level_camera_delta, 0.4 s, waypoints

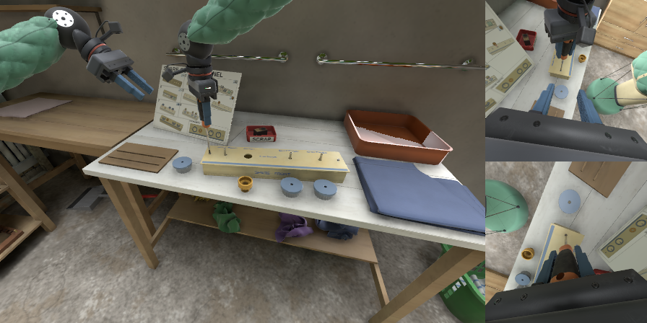R -116 251 576, 0 100 0, -48 0 88, 33. L -282 168 570, 71 71 -6, -9 0 -100, 44. Base. Camera 439, 0 59 81, 100 0 0

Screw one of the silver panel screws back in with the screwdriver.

R501495499500421500467 L500500500500500500500 B500500500
